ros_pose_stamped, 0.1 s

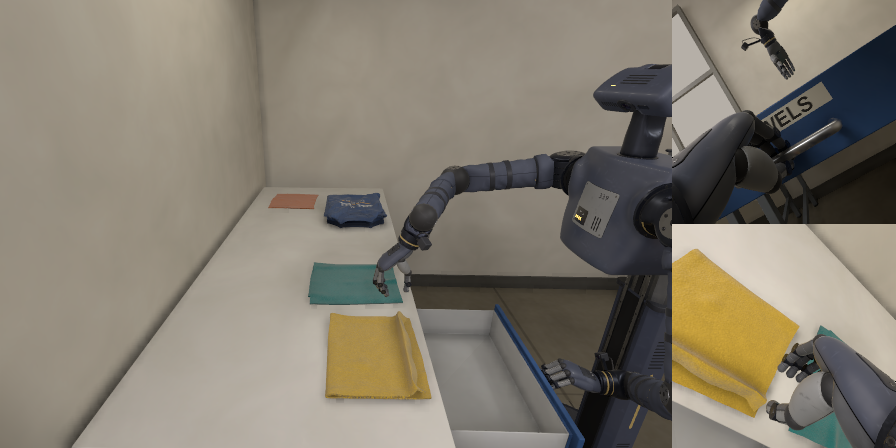R 610 -5 921, -21 1 -98, 98 -3 -21, 40, tips 15 19 124, 21 74 125, 4 74 125, -12 74 122, -27 77 109. L 207 92 684, 77 -17 -62, -62 5 -79, 0, tips 16 -43 122, 22 -53 124, 4 -47 122, -12 -48 120, -28 -57 109. Base. Camera 777 900 1487, 0 -93 -38, -100 0 0
right_pose: {position: {x: 0.6097, y: -0.0047, z: 0.9205}, orientation: {x: -0.714, y: -0.692, z: 0.074, w: 0.076}}
right_gripper: {position: 0.0397}
right_thumb: {thumb_x: 0.0151, thumb_y: 0.0193, thumb_z: 0.1244}
right_index: {index_x: 0.0210, index_y: 0.0740, index_z: 0.1255}
right_middle: {middle_x: 0.0042, middle_y: 0.0740, middle_z: 0.1251}
right_ring: {ring_x: -0.0122, ring_y: 0.0744, ring_z: 0.1220}
right_little: {little_x: -0.0273, little_y: 0.0769, little_z: 0.1090}
left_pose: {position: {x: 0.2068, y: 0.0924, z: 0.6844}, orientation: {x: -0.591, y: 0.677, z: -0.353, w: 0.261}}
left_gripper: {position: 0.0000}
left_thumb: {thumb_x: 0.0155, thumb_y: -0.0428, thumb_z: 0.1216}
left_index: {index_x: 0.0217, index_y: -0.0528, index_z: 0.1239}
left_middle: {middle_x: 0.0038, middle_y: -0.0474, middle_z: 0.1220}
left_ring: {ring_x: -0.0124, ring_y: -0.0485, ring_z: 0.1198}
left_little: {little_x: -0.0285, little_y: -0.0567, little_z: 0.1095}
base: {forward: 0.0000, left: 0.0000, turn_left: 0.000}

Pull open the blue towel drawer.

right_pose: {position: {x: 0.6089, y: -0.0050, z: 0.9209}, orientation: {x: -0.714, y: -0.692, z: 0.073, w: 0.076}}
right_gripper: {position: 0.0399}
right_thumb: {thumb_x: 0.0152, thumb_y: 0.0191, thumb_z: 0.1244}
right_index: {index_x: 0.0210, index_y: 0.0741, index_z: 0.1254}
right_middle: {middle_x: 0.0042, middle_y: 0.0741, middle_z: 0.1251}
right_ring: {ring_x: -0.0122, ring_y: 0.0745, ring_z: 0.1219}
right_little: {little_x: -0.0273, little_y: 0.0771, little_z: 0.1090}
left_pose: {position: {x: 0.1991, y: 0.0908, z: 0.6894}, orientation: {x: -0.592, y: 0.675, z: -0.356, w: 0.260}}
left_thumb: {thumb_x: 0.0214, thumb_y: -0.0777, thumb_z: 0.0999}
left_index: {index_x: 0.0193, index_y: -0.0336, index_z: 0.1138}
left_middle: {middle_x: 0.0052, middle_y: -0.0432, middle_z: 0.1190}
left_ring: {ring_x: -0.0120, ring_y: -0.0464, ring_z: 0.1188}
left_little: {little_x: -0.0272, little_y: -0.0538, little_z: 0.1086}
base: {forward: 0.0001, left: 0.0000, turn_left: 0.000}
